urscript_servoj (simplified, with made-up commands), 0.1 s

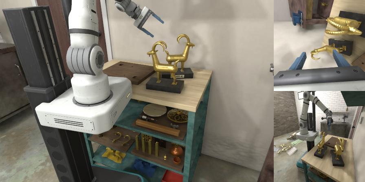R joints -89 13 118 -65 57 28, 233 473 326, 76 19 -62, -61 -15 -78, 80. Torso joints 525. Base. Camera 451 -588 497, -28 84 -46, 96 29 -6
servoj([-1.5620, 0.2226, 2.0544, -1.1394, 0.9867, 0.4859])
rq_move(70)
set_torso([0.525])
set_base([0.000, 0.000, 0.0000])

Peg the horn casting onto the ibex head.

halt
